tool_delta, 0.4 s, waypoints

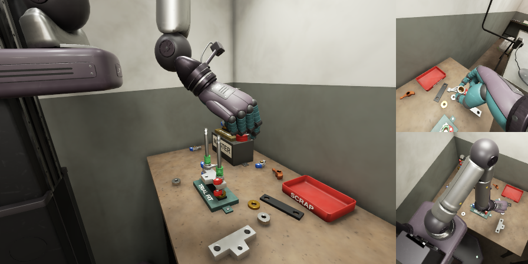R 102 135 392, 31 91 28, 67 0 -74, 7, tips 15 32 124, 16 63 125, 7 45 63, -10 43 56, -22 41 51. Base. Camera 372, -2 30 95, 100 6 0

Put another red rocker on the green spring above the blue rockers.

R518439485473500557493t502516495i502483494m500500500r500500500l501499501
